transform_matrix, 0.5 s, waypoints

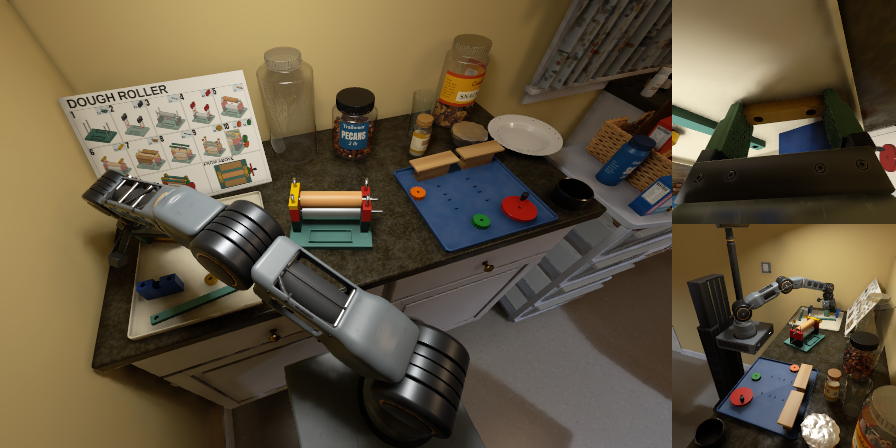R 553 405 22, 18 -8 -98, 37 93 0, 75. Base. Camera 12 142 602, 59 -20 -78, -32 -95 0
matrix: -0.909 0.373 0.183 0.553 0.366 0.928 -0.076 0.405 -0.198 -0.002 -0.980 0.022; gripper: 0.075
base: 0.000 0.000 0.000

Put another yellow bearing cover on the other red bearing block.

matrix: -0.909 0.374 0.183 0.545 0.366 0.927 -0.076 0.400 -0.198 -0.002 -0.980 0.076; gripper: 0.065
